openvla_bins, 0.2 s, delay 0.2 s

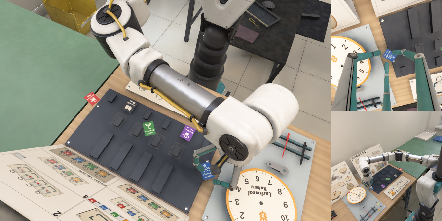R 126 166 612, -15 56 81, -27 -81 51, 38, tips 0 -26 200, 22 13 199, -22 12 200. Camera 644, 4 -50 -87

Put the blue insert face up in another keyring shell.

127 131 134 128 128 128 56 128 128 128 128 128 128 128 128 128
